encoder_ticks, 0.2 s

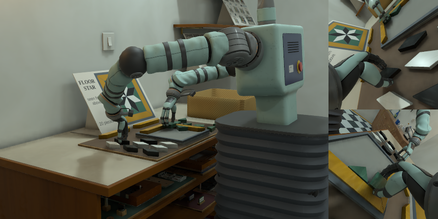R joints 63 43 -68 88 112 -60 -28, 473 -59 51, 0 0 -100, 0 100 0, 40, tips 13 13 104, 19 65 105, 5 65 105. L joints 70 61 -89 84 130 -36 -43, 521 212 29, 0 0 -100, -39 92 0, 37, tips 13 -14 105, 20 -64 105, 5 -64 105. Torso joints 267. Base. Camera -441 1390 423, 54 -83 -18, -84 -54 0
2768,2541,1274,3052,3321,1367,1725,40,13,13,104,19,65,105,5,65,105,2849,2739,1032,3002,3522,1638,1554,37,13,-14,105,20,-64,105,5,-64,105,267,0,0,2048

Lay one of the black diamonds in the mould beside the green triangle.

2768,2541,1274,3053,3321,1367,1726,25,13,18,104,20,62,105,5,62,104,2849,2739,1032,3002,3522,1638,1554,30,13,-19,105,20,-61,105,5,-60,105,267,0,0,2048
